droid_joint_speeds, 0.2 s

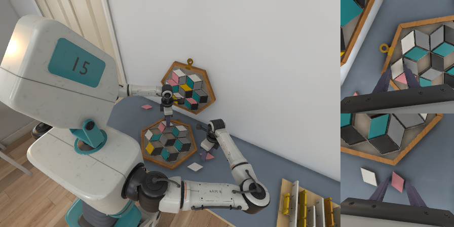R joints 76 67 -81 107 -96 88 -32, 428 -345 19, 0 0 -100, 95 -32 0, 58. L joints 91 -3 -96 58 -85 86 4, 525 -42 43, 0 0 -100, -82 -57 0, 43. Torso joints 315. Base. Camera -75 -358 834, 62 31 -72, 45 -89 0

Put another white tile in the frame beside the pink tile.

[-0.01, 0.00, -0.01, 0.01, -0.02, -0.01, 0.01, 0.55, -0.01, 0.00, 0.00, 0.01, 0.00, -0.01, 0.00, 0.74, 0.000, 0.000, 0.000, 0.00]
